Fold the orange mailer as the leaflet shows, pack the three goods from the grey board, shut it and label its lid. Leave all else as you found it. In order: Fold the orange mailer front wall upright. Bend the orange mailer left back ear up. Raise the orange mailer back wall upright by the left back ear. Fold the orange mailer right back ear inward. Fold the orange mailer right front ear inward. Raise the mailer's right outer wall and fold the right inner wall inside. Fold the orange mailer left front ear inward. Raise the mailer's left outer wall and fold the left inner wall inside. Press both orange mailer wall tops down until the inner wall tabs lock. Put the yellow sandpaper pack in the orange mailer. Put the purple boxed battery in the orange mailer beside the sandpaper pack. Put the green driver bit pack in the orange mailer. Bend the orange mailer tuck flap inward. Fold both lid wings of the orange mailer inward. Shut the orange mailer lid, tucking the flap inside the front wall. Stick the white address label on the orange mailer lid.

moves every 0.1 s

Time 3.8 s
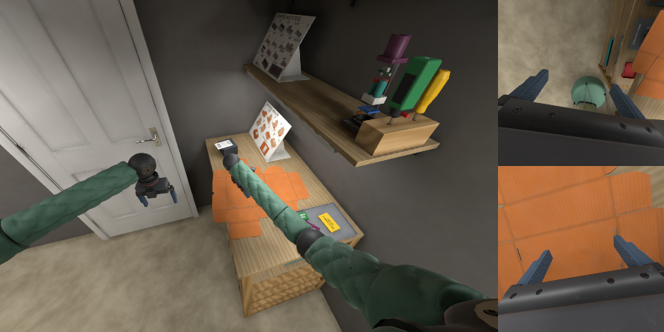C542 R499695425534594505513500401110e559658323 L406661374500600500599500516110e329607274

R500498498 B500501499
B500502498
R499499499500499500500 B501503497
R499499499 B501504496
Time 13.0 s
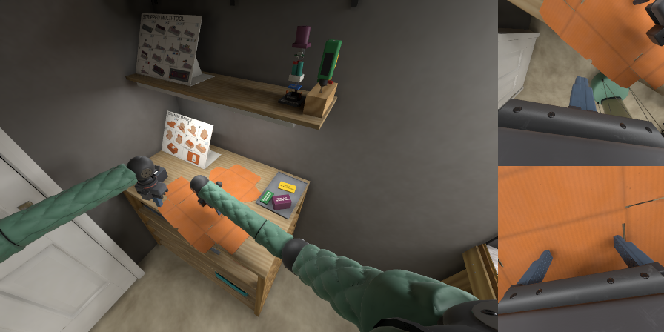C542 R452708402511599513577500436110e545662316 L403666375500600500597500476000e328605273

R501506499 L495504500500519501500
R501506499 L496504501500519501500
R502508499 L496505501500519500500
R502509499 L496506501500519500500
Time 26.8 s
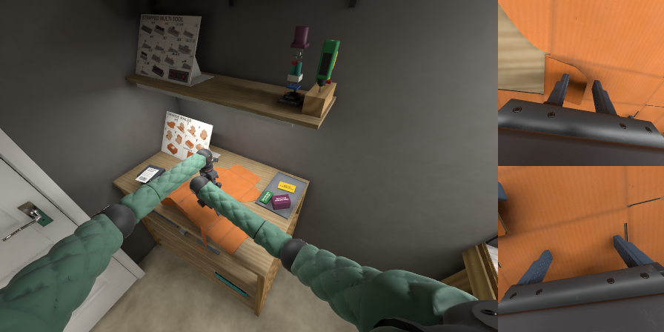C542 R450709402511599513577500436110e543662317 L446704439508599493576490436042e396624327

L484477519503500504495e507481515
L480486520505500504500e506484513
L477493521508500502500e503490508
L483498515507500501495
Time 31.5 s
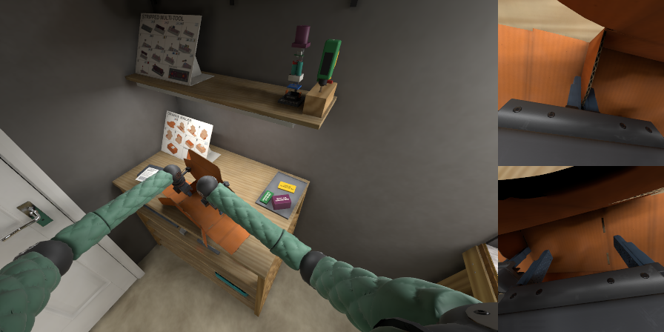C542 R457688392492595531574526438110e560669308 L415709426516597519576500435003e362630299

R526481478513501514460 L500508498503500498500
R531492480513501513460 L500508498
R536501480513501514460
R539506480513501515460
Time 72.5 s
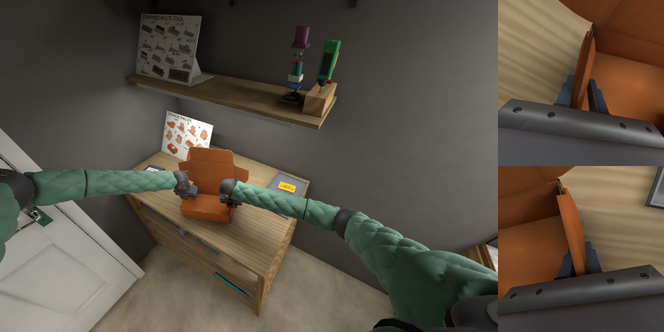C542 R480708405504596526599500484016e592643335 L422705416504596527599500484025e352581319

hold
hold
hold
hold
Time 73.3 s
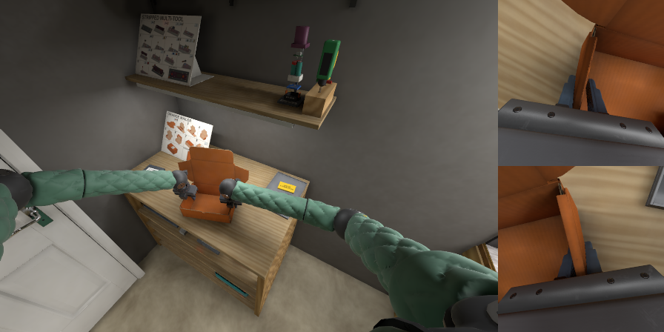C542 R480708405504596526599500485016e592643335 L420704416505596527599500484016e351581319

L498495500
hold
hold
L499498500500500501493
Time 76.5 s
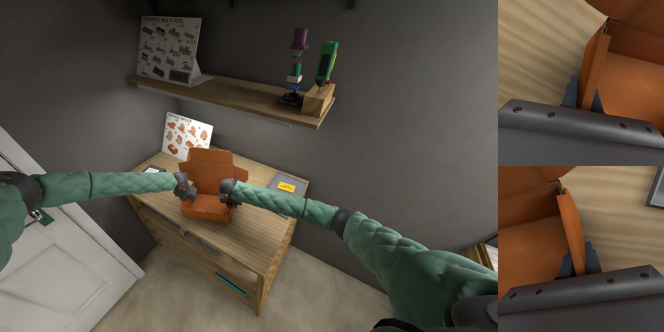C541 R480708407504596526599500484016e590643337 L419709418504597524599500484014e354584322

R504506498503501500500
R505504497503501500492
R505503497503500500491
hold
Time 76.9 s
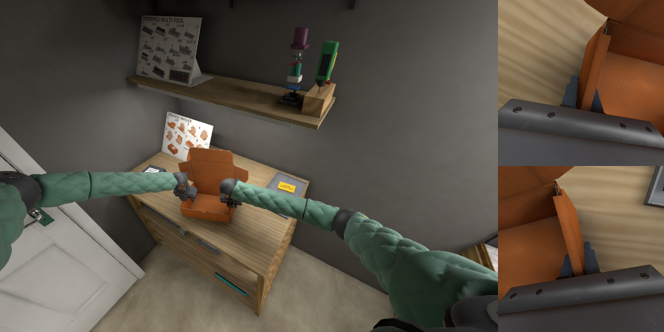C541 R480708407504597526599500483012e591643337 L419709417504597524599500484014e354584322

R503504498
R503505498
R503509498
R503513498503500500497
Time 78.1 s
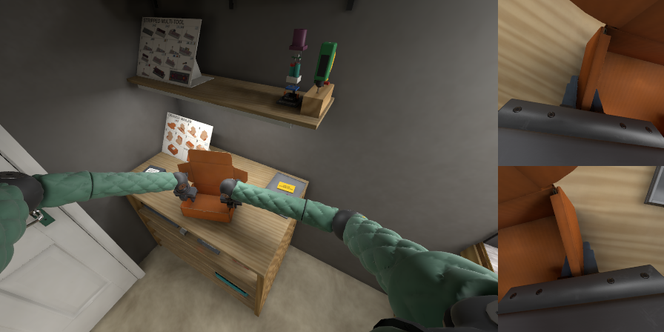C541 R480709408504597525599500483009e589644338 L419709419504597524599500484014e354585324

hold
hold
R503523500504500499515 L502518501504500500510
hold
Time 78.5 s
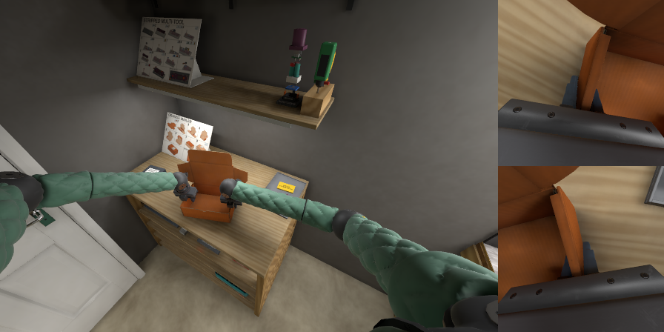C541 R480709408504597525599500483009e589644338 L419709419504597524599500484014e354585324

hold
hold
hold
hold
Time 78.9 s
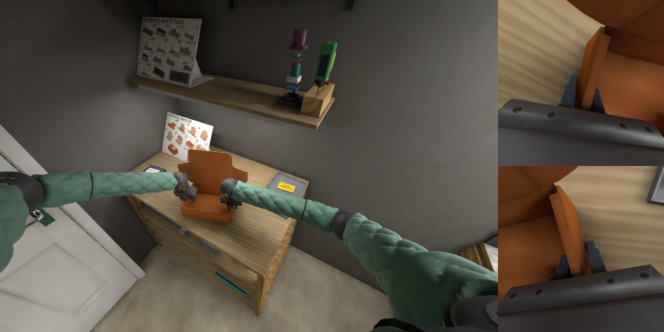C541 R480709408503597524599501483024e589644338 L419709419504597524599500484024e354585324

hold
R504506499e504500499 L501502499e499500499
R504482498e508494504 L500479496e489486495
R503460497e509489507 L499457493e481476489
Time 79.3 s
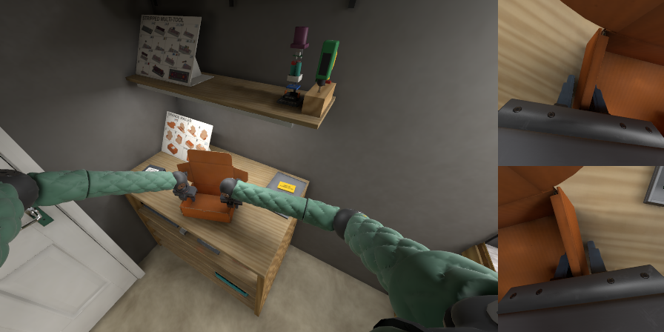C542 R481707405504597524599500483024e592642335 L419706416504597525599500484024e352581320

R502442495e508484510 L498441489505500500476e477470486
R511444489e512484508 L493443484510500499500e474475480
R523457487e519487503 L486456484515500498500e472488472
R537476488500499500500e530489496 L481466488518500497500e472499467
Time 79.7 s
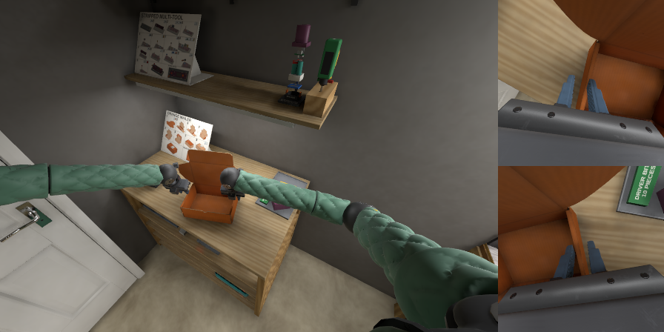C542 R486685400505596528599500483024e601636336 L415684410506592538599501484024e338569307

R547496490499496500540e539491489 L480473492518500496500
R551505494498491499540e543489487 L480476493518500497500
R550504497497486498540e542484489 L480476493518500497500
R546502500497483498540e537481492 L480475492519500497500
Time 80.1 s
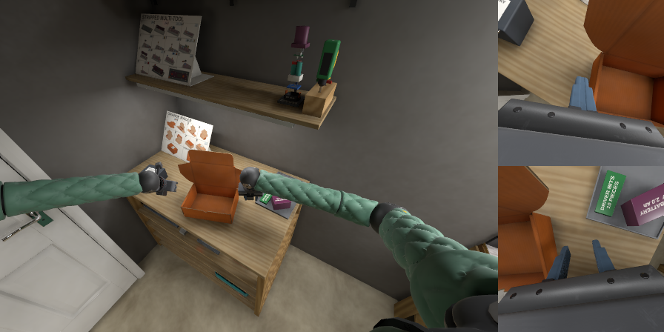C542 R506684398502596526600499496051e621631332 L406671408510578562599500484000e325571289

R541501501496482498529e531480494 L480474491519501497500
R536500505496482498500 L483473493519501497500
R535501511496482497500 L486472498520500497500
R532503515496482497500 L493474506519500497500
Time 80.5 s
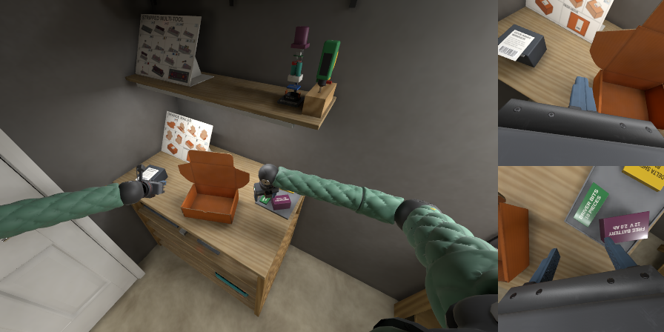C542 R521684400499598522598496521080e634622329 L399661405513560579599500483000e317578270

R530503520496482498500 L498473513519500497500
R529503525496482498500 L502472518519500497500
R527503527496482498500 L504472519519500497500e508532497
R528503527497481498500 L503480513514500498500e508525501
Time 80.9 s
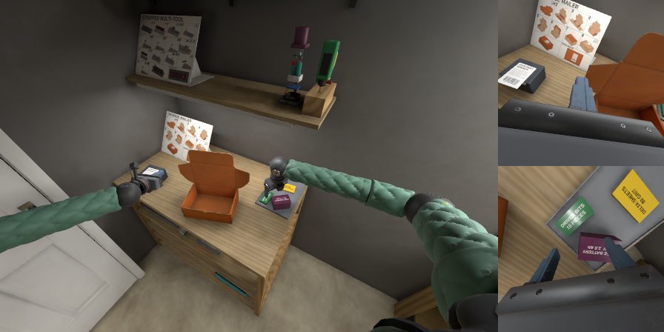C542 R535686411498599514587495550080e639615330 L398647412516532593599500483000e317589264

R527501527497481498500 L502491505507500499500e506514504
R525501526496482498500
R525502527496482498500
R526503528497481498500
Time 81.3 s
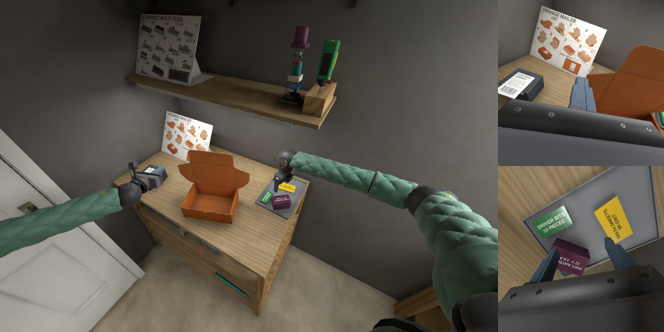C542 R546688423497600508569496572080e639610333 L398645414516526595599500483000e318592263

R526502528497481498500
R525502528497482497500e485492517
R525502528497482497500
R519501519498487498500
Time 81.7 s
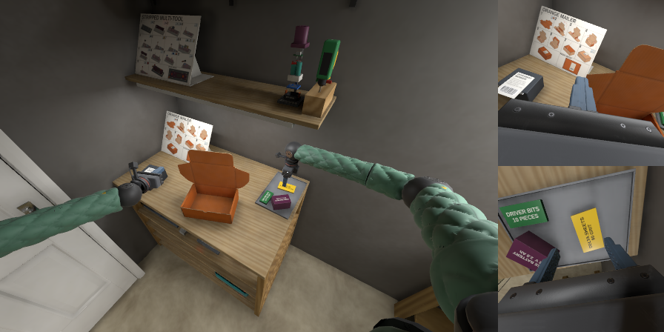C542 R555689435499600503549498587080e636606338 L398645414516526595599500483000e318592263

hold
R502499499500499500500
hold
hold
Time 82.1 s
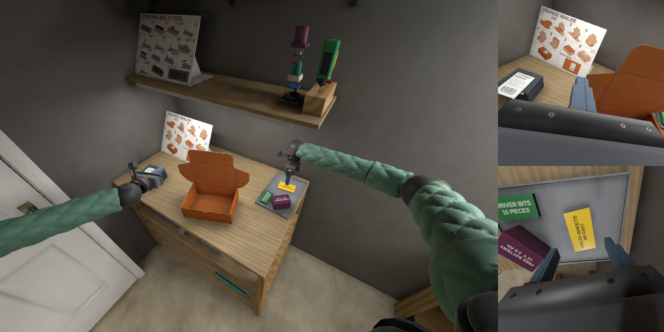C542 R559689438500600501542499591080e635605338 L398645413516526595599500483000e318592263

hold
hold
R500500499
hold
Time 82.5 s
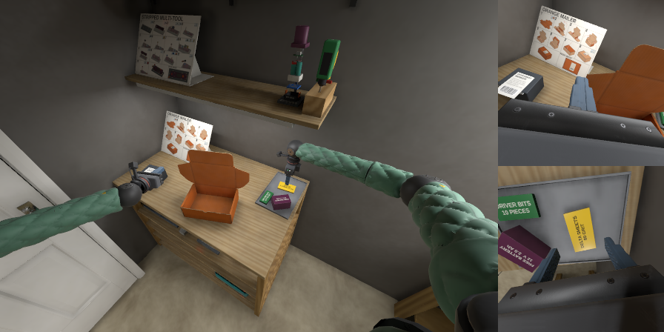C542 R559689438500600501542499591080e635606338 L398645414516526595599500483000e318592263

hold
R500515500500500500494 L501498499
R500531501
R500536501
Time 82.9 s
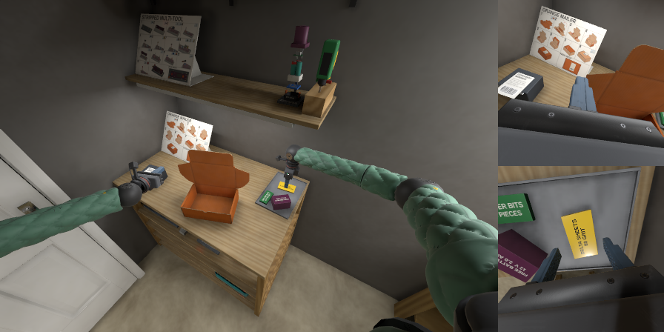C542 R559698439500600501542499591074e632609339 L398645414516526595599500483000e318592264

R501529502500500500494
R500525500500500500494
R500518498
R501509498
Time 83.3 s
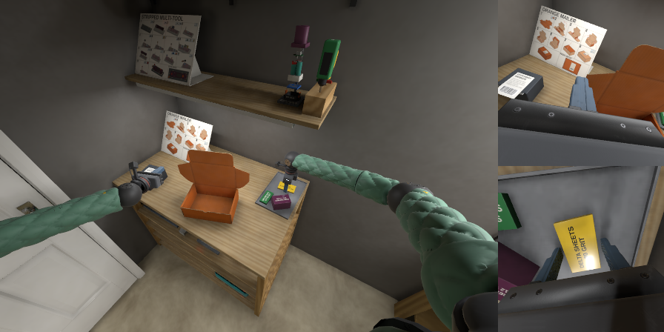C542 R559708439500600500542500591068e629614338 L398645413516526595599500483000e318592263

hold
hold
R501498499500500500494
hold
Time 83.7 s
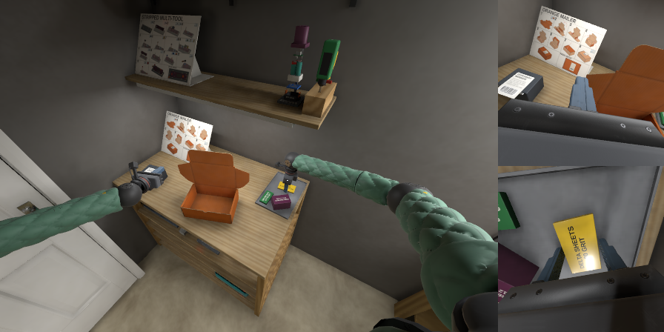C542 R559708439500600500542500591062e628614338 L398645414516526595599500483000e318592263

R500499500500500500494
hold
R500499499500500500494
hold
R501499499500500500494
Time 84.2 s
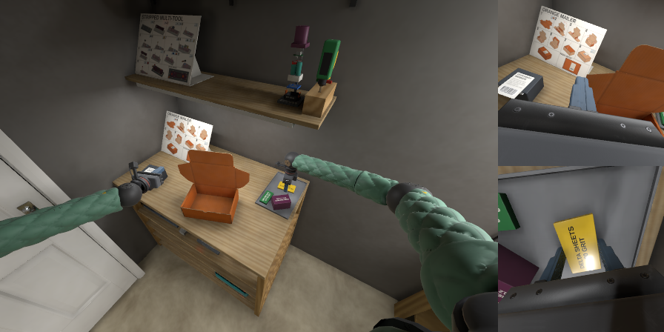C542 R559708439500600500542500591057e628614339 L398645414516526595599500483000e318592263

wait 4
R501498498
hold
hold
hold
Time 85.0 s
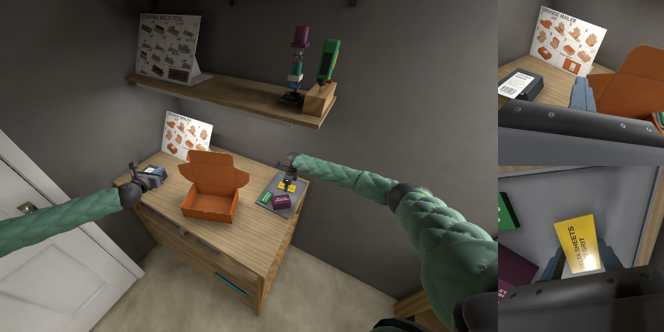C542 R559708439500600500542500591056e628614338 L398645414516526595599500483000e318592263

R501475499e499490507
R500453498
R496446493500504500500
R488456484500509500500
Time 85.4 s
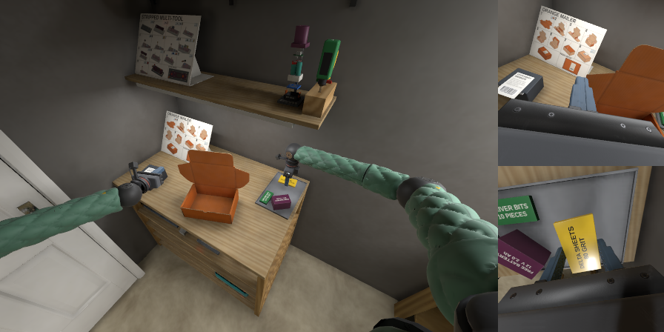C542 R558694437500600500544499590056e633608338 L398645413516526595599500483000e318592263

R483470477500514500500 L500499499
R478487472499517500500
R477496470499519500500
R476497470500520501500e495508499
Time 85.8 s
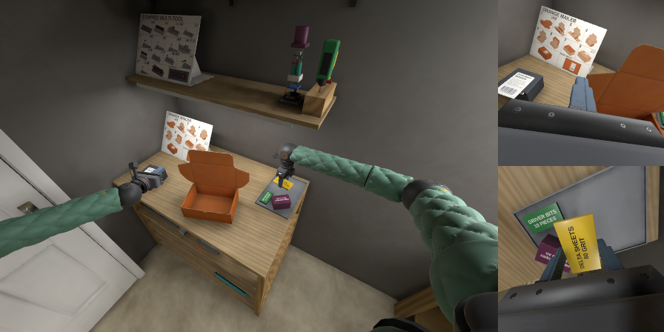C542 R549686427501600500564499576056e636608336 L398645414516526595599500483000e318592264

R478497470500519501500 L501498499
R477496470500519500500
R477497470500519500500
R477497470500519500500
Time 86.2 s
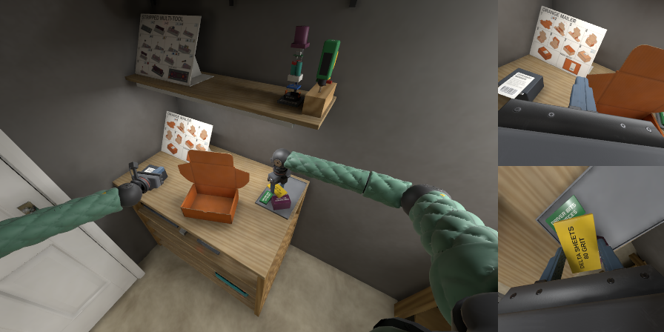C542 R537685412501600501586499551056e636612334 L398645414516526595599500483000e318592263

R476497470500519500500
R476497473500518501500
R474498476499519501500
R473498480500519500500
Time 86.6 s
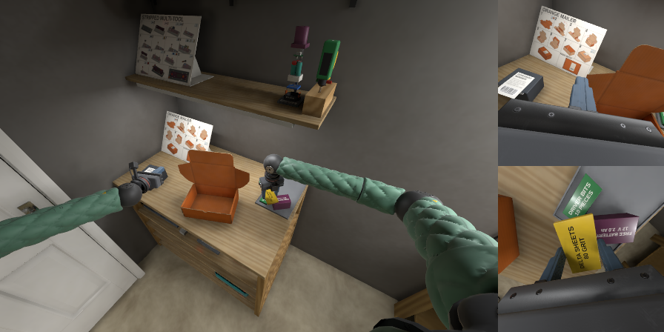C542 R526684402500600500597500525056e633617333 L398645414516526595599500483000e318592264

R469499483500519500500e476515507
R466499487500519500500e472515509
R463499493500519500500e466516511
R459500496500518500500e460518512
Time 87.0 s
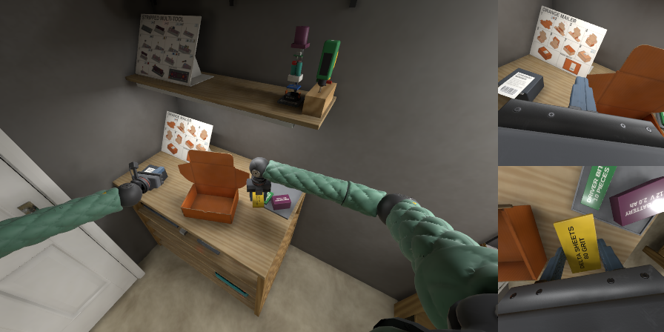C542 R510684397501600500600499497056e623624336 L398646414516526595599500483000e318592264

R453500500500514501500e454516515
R447500502500510501500
R447499506501505500500
R447498507
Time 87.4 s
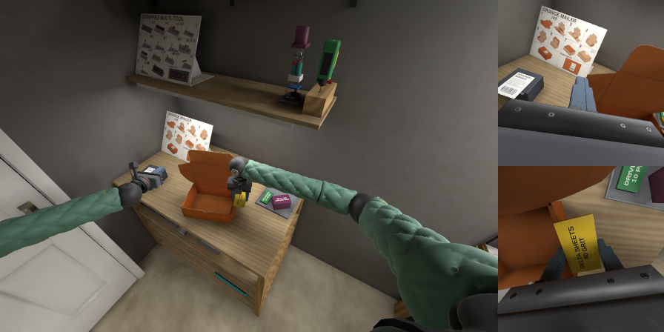C542 R488685399501600500599499484056e604630342 L399646414516526595599500483000e319592264

R447498507
R447498507e443500516
R448498508e444497515
R448498508e442497512
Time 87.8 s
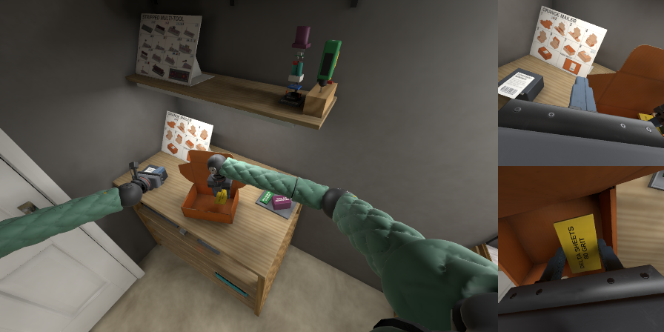C542 R464685403501600500599499484056e582630348 L399646414516526595599500483000e319592264

R447499507e439497510
R446497508e438494508
R448498507e439493506
R451498506e440491504
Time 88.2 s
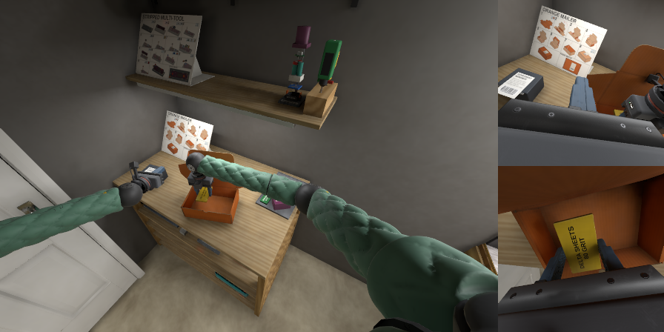C542 R441685407501600500599499484056e558628351 L399645414516526595599500483000e319592264

R470498504
R492498501
R503498499500500501500
hold
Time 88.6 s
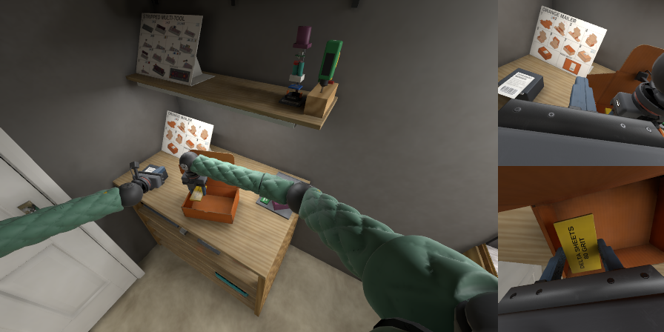C542 R436685408500600501599500484056e551627352 L400645414516526595599500483000e320592264

R502501500500500500490
R500518501500501500500
R499537502
R500545503
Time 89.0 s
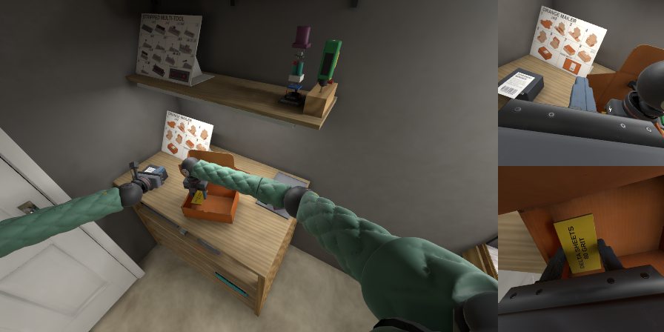C542 R435693409500600500599500483056e548630350 L399646414516526595599500483000e319592264

R501540503500501501500
R502530501e484505494
R503521499500500500510
R502508500
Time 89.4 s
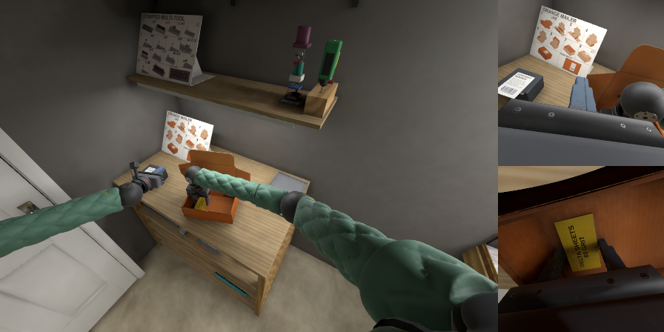C542 R436708409500600500598500483061e546633347 L400646414516526595599500483000e320592264

hold
hold
hold
R501498499
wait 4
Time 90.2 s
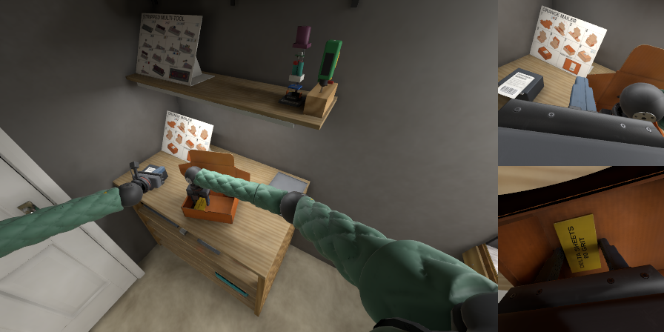C542 R436709410500600500598500483066e545633347 L400646414516526595599500483000e320592264

R502497498
hold
hold
hold
R501475498
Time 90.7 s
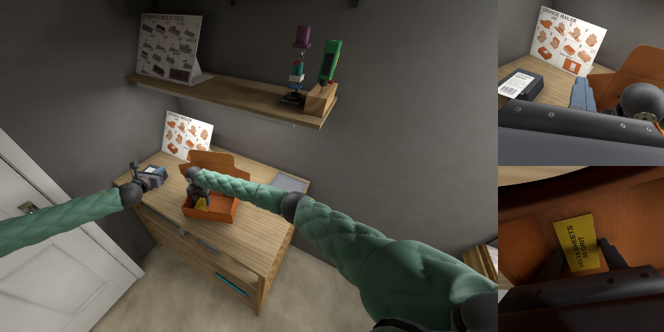C542 R436708409500600500598500483066e545633347 L400645414516526595599500483000e320592264

R501452497
R502443497e503482513
R506446495e506483512
R524461494e520491508
